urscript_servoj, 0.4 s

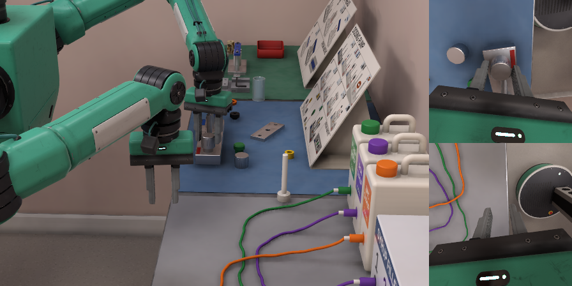R joints 98 69 -88 126 -82 95 -38, 449 -317 156, 0 1 -100, -100 -9 0, 31. L joints 114 38 -123 116 100 -66 141, 507 167 68, 0 0 -100, -94 33 0, 41. Torso joints 644. Base. Camera 589 -1461 760, -4 92 -40, 100 4 0
servoj([1.7070, 1.2105, -1.5317, 2.2000, -1.4308, 1.6649, -0.6610]) # right
rq_move(184) # right
servoj([1.9887, 0.6594, -2.1517, 2.0256, 1.7470, -1.1534, 2.4670]) # left
rq_move(160) # left
set_torso([0.644])
set_base([0.000, 0.000, 0.0000])

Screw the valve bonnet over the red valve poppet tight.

servoj([1.7061, 1.2106, -1.5324, 2.2008, -1.4322, 1.6636, -0.6604]) # right
servoj([2.0034, 0.6519, -2.1729, 2.0269, 1.7575, -1.1370, 2.8958]) # left
rq_move(207) # left
set_torso([0.645])
